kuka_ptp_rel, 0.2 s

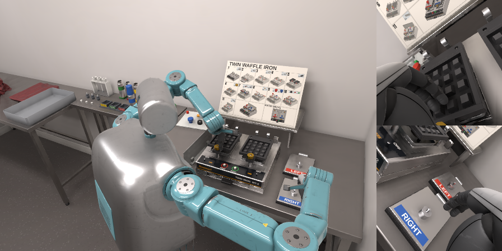R joints 111 78 -106 108 99 -49 -14, 489 -342 113, 0 0 -100, 77 64 0, 96, tips 15 -24 117, 21 117 118, 4 117 118. L joints 120 12 -106 113 84 -102 144, 437 70 148, 0 0 -100, -69 -73 0, 36, tips 20 -22 125, 24 -73 126, 6 -73 125. Torso joints 282. Base. Camera -189 -718 909, 43 73 -54, 83 -55 -9

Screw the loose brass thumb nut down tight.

L: PTP_REL {A1 0.03, A2 0.08, A3 0.02, A4 0.03, A5 0.01, A6 -0.01, A7 -0.07}
L: GRIP(41.4)
L: SET_thumb({thumb_x -1.4, thumb_y 2.0, thumb_z -0.4})
